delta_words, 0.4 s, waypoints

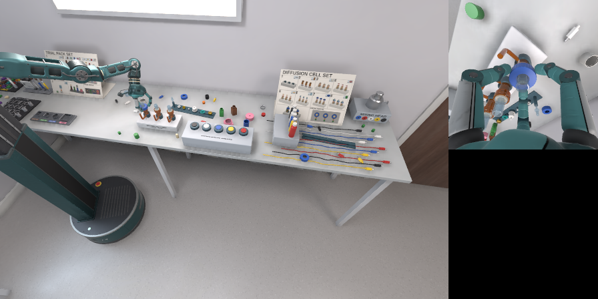R -527 857 1027, 0 100 0, 7 0 100, 47, tips 0 -33 152, 27 16 153, -27 16 152. Base. Camera 986, -3 79 62, 100 3 0

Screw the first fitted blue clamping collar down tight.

R away 1 ccw 24 open 4t500499500i503501500m499501500 B500500500
